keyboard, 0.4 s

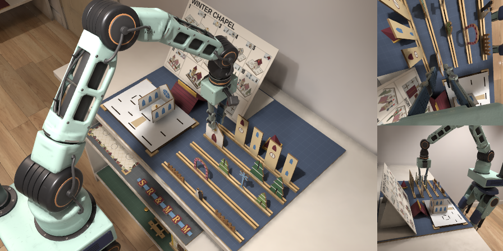R 87 965 821, 0 100 -1, -75 -1 -66, 22. Base. Camera 1914, 0 77 64, 100 0 0

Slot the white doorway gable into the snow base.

> f10
